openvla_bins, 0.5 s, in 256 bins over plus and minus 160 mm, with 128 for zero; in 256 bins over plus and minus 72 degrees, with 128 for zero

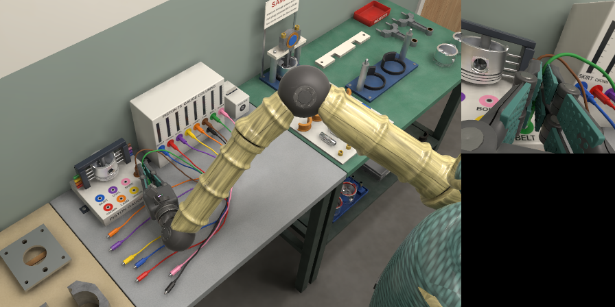R -240 52 1392, -46 -67 58, 89 -37 28, 5. Camera 1174, 0 -66 -75

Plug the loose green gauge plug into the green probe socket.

129 135 135 128 128 128 0
